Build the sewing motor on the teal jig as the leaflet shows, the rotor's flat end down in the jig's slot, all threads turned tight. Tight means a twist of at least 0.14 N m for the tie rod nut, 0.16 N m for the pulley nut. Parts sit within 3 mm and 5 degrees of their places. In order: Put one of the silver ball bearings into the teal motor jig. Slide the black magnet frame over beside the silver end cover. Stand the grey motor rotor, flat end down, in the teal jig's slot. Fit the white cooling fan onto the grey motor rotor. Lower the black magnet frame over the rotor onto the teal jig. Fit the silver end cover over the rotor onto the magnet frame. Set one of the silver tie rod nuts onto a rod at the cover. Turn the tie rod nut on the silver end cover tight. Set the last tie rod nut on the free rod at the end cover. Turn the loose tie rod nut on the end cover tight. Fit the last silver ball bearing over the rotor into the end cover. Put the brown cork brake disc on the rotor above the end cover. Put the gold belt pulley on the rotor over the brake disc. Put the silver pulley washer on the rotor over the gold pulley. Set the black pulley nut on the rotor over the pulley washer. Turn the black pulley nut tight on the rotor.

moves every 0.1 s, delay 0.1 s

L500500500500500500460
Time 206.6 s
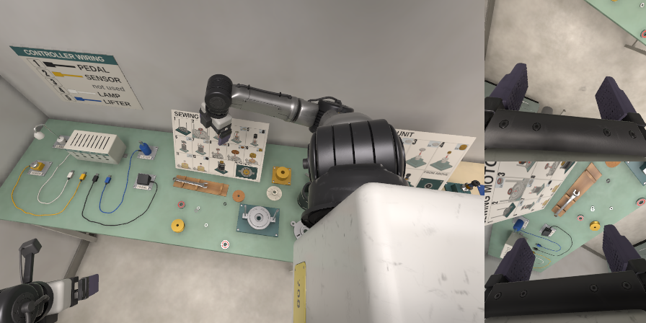C561 R478659366482598502561513422094e566629355 L405649248490598519598506520094e437604163 E418561

L500500492502498500460
L500499479504496501460
L500498463507493501500
L500498453510491501500
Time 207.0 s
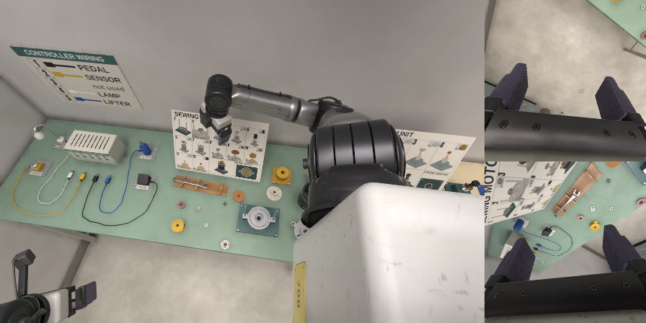C561 R478659366482598502561513422094e566629355 L405649240488596524596506526085e440605152 E418561

L499498448511490502464
L499497447510490503500
L499497447510490503500
L499498447511490503500
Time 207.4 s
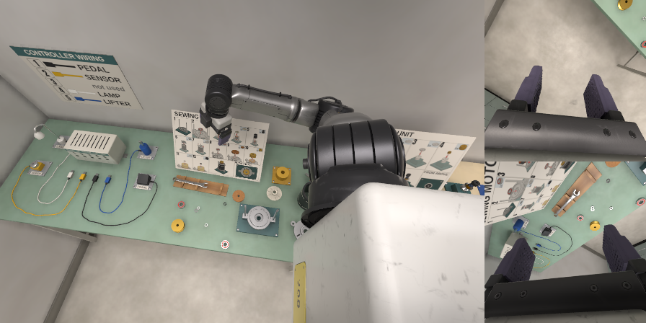C561 R478659366482598501561513422094e566629355 L404648217480591536591504541050e450606127 E418561

L499498447510490504500
L499497447510490504500
L499497446510490505500
L499498446509490505500
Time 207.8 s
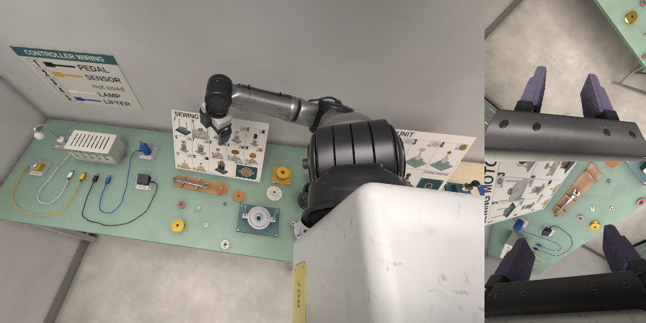C561 R478659366482598501561513422094e566629355 L404646194468583546584502555049e466604106 E418561

L499498447509491506500
L498497446509491506500
L499496446509490506500e536476470
L499496445509490507500e534473474
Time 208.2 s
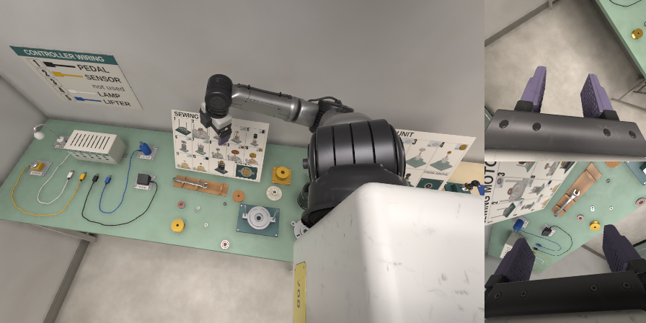C561 R478659366482598501561513422094e566629355 L404645171454573551575501566049e483595091 E418561

L498497446509490507500e532474478
L498497446508490507500
L498497451507491507500
L499497459505493506500
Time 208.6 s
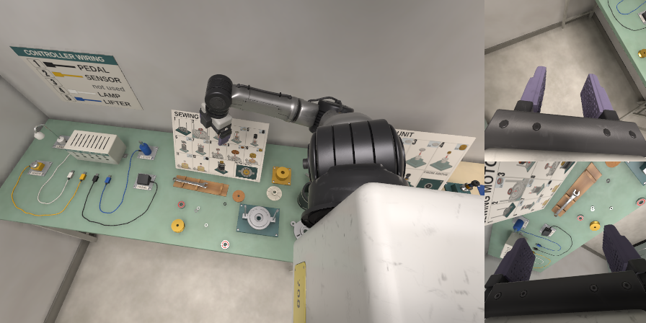C561 R478659366482598501561513422094e566629355 L403644148439561551564500577049e495585083 E418561

L499499474503495504500
L499500489
L500500498
hold
